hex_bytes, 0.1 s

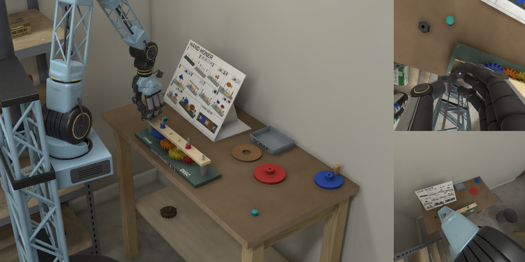R -204 1207 2077, 0 100 0, 78 0 -62, 13, tips 0 -17 175, 30 15 178, 0 19 179, -30 6 174. Base. Camera 1321, 0 53 85, 100 0 0

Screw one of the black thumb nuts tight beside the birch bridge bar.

8007F28007FD7FE957FFF800800800800800800800800800800800800800800800
